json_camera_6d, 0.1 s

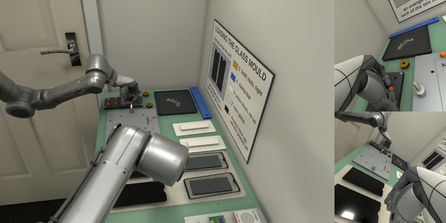R -23 162 663, -2 73 68, 2 -68 73, 0, tips 22 47 87, 19 51 134, 7 47 80, -11 44 72. L -158 -38 1088, 6 82 57, -72 43 -54, 6, tips 17 -35 122, 18 -67 124, 7 -47 80, -11 -44 71. Base. Camera 611, 2 -81 -58
{"right": {"position": [-0.023, 0.162, 0.663], "rotation": [-0.999, -0.034, 0.000, 0.023, -0.680, 0.733], "gripper": 0.000, "thumb": [0.022, 0.047, 0.087], "index": [0.019, 0.051, 0.134], "middle": [0.007, 0.047, 0.080], "ring": [-0.011, 0.044, 0.072]}, "left": {"position": [-0.158, -0.038, 1.088], "rotation": [0.691, 0.378, -0.616, -0.720, 0.433, -0.542], "gripper": 0.006, "thumb": [0.017, -0.035, 0.122], "index": [0.018, -0.067, 0.124], "middle": [0.007, -0.047, 0.080], "ring": [-0.011, -0.044, 0.071]}, "base": [0.000, 0.000, 0.000]}

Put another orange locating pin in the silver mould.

{"right": {"position": [-0.023, 0.162, 0.663], "rotation": [-0.999, -0.034, 0.000, 0.023, -0.680, 0.733], "gripper": 0.000, "thumb": [0.023, 0.048, 0.087], "index": [0.019, 0.052, 0.135], "middle": [0.007, 0.047, 0.080], "ring": [-0.011, 0.043, 0.072]}, "left": {"position": [-0.159, -0.036, 1.090], "rotation": [0.692, 0.378, -0.615, -0.720, 0.432, -0.543], "gripper": 0.005, "thumb": [0.017, -0.036, 0.122], "index": [0.019, -0.065, 0.123], "middle": [0.007, -0.047, 0.080], "ring": [-0.011, -0.044, 0.070]}, "base": [0.000, 0.000, 0.000]}
